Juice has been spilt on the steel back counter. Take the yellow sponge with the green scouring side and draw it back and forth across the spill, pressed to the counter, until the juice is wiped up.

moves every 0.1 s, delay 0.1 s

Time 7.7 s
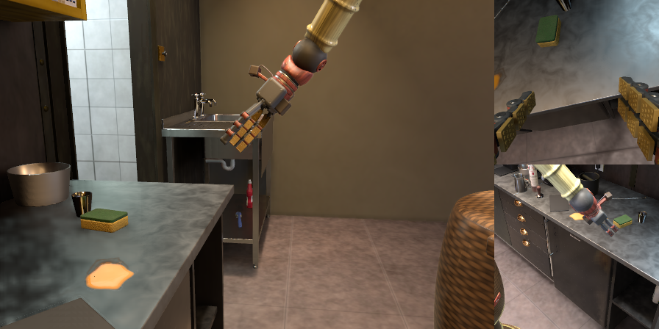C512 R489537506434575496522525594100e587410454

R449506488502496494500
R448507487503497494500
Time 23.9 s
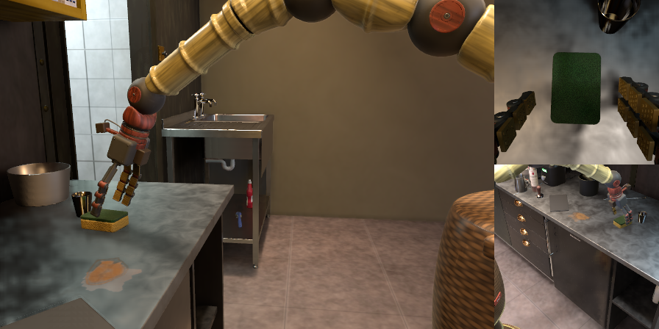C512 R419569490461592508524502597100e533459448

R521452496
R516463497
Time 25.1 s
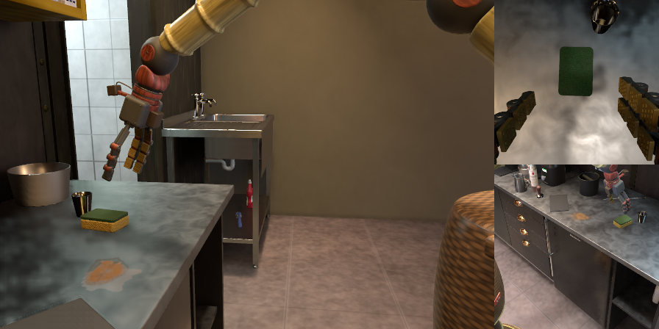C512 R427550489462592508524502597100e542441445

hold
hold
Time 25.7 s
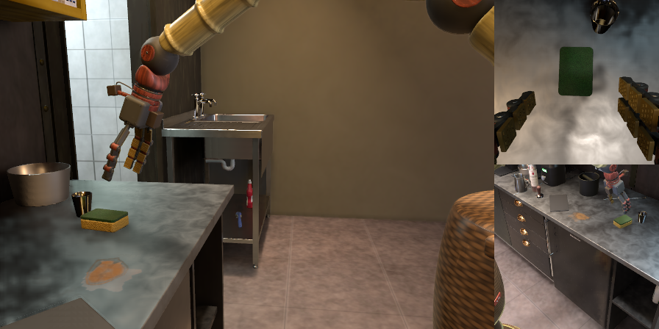C512 R427550489462592508524502597100e542441445

hold
hold
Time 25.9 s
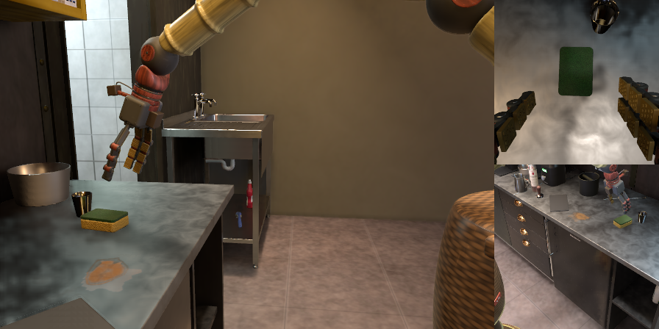C512 R427550489462592508524502597100e542441445

hold
hold
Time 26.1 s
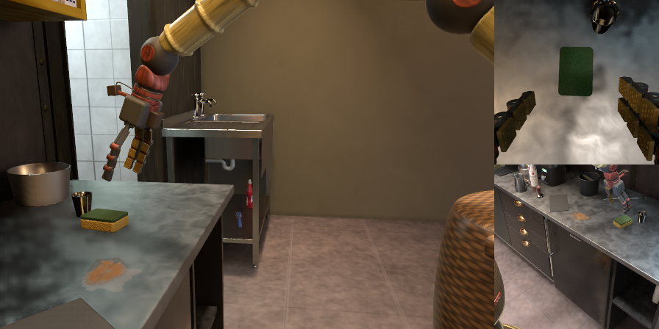C512 R427550489462592508524502597100e542441445

done
